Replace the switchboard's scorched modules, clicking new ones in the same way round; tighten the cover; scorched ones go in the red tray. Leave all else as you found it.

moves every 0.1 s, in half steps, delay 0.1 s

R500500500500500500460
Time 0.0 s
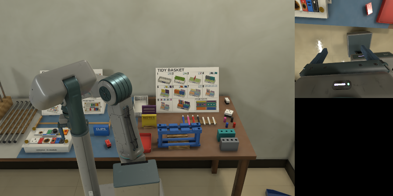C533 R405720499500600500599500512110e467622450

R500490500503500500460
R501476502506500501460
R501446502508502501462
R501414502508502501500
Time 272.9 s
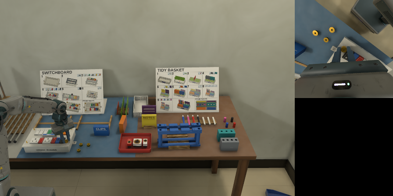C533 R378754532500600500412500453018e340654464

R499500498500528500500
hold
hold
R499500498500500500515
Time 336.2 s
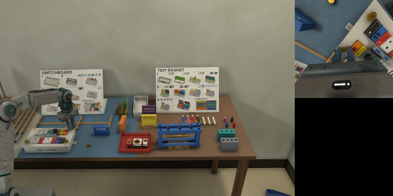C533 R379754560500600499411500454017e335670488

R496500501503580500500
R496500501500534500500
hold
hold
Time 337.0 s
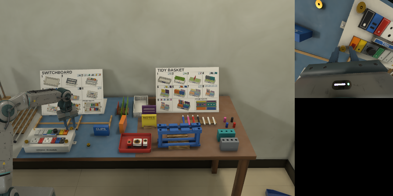C533 R378754560501600500421501438032e336670487

R502498499498370501500
R500500500498370501500e528490490
R500498500500370500500
R502500499500370500500
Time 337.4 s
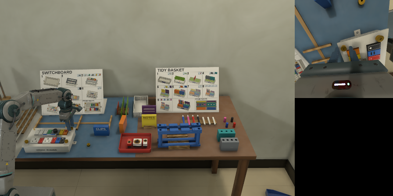C533 R378754560500600500499500400032e342667484

R502500499500370500500
R502498499498370501500
R500500500498370501500
R500500500500372500500e523498494
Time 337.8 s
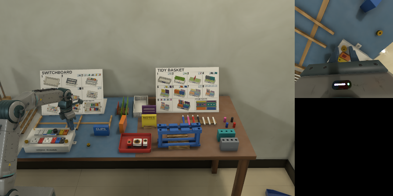C533 R379754560500600500578500437032e349666482

R500500500500372500500
R500498500499370498500
R503500500499370498500
R500500500500370500500
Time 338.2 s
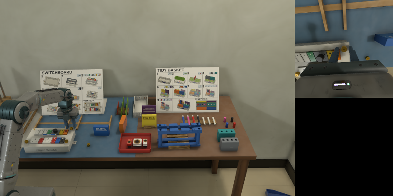C533 R379754560501600500598499521032e354666481

R499500498498370501500
R502500499498370501500e523502494
R502500499498370501500
R500502500500370500500
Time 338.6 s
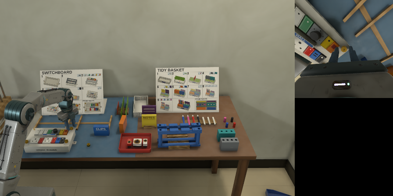C533 R379754560500600500544500590032e360666479

R500502500500370500500
R500504500500372500500
R500502500500372500500
R500502500500388500468
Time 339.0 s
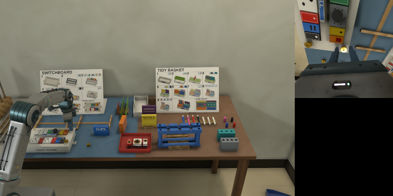C533 R379754560500600500458500591032e366667478

R500500500500468500500
R500500500500562500500e479496506
R500500500500618500500
R500500500502630499500
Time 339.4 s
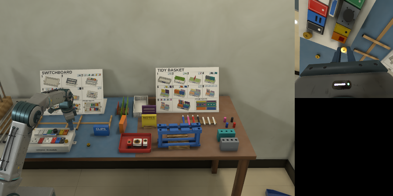C533 R379754560500600500475500597019e364666478

R500500500502630499500
R500500500502630499500
R500500500502630499500
R499500498502630499500e467498506
